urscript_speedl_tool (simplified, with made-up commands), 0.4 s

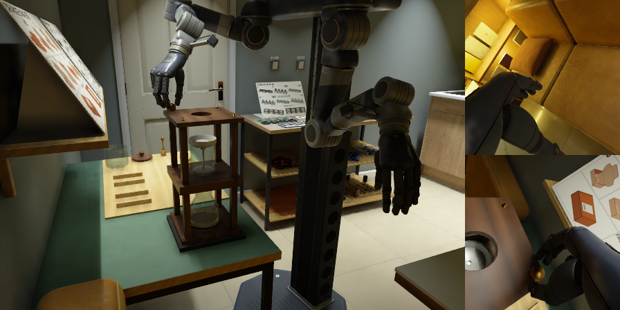R -174 155 943, -1 100 1, -51 0 -86, 34, tips 15 22 124, 24 71 125, 6 71 125, -10 40 66, -22 40 59. L 333 309 655, 0 100 0, 21 0 98, 96, tips 15 12 123, 21 -106 124, 4 -106 125, -13 -107 122, -28 -104 102. Base. Camera 547, 0 32 95, 100 0 0

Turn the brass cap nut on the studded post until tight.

right: speedl(in_tool([0.002, -0.005, 0.003, 0.01, -0.01, -1.38]), a=5)
right: rq_move(164)
right: set_thumb([0.000, 0.000, 0.000])
right: set_index([0.000, 0.000, 0.000])
right: set_middle([0.000, 0.000, 0.000])
right: set_ring([0.000, 0.000, 0.000])
right: set_little([0.000, -0.002, 0.002])
left: speedl(in_tool([0.000, 0.000, 0.000, 0.00, 0.00, 0.00]), a=5)
left: rq_move(0)
left: set_thumb([0.000, 0.000, 0.000])
left: set_index([0.000, 0.000, 0.000])
left: set_middle([0.000, 0.000, 0.000])
left: set_ring([0.000, 0.000, 0.000])
left: set_little([0.000, 0.000, 0.000])
set_base([0.000, 0.000, 0.000])
